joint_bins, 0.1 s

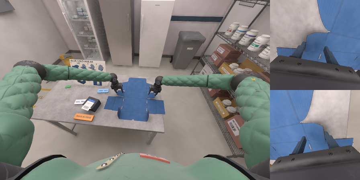R joints 74 43 -106 96 79 -54 61, 747 -187 44, 2 19 -98, -10 -98 -19, 63. L joints 81 37 -116 91 90 -50 47, 780 169 44, -2 -19 -98, -9 -98 19, 63. Torso joints 857. Base. Head 0 49. Camera 146 -1 812, 65 0 -76, 0 -100 0

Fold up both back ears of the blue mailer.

127 129 133 129 136 134 122 140 126 130 134 130 137 131 121 140 128 128 128 128 128 128
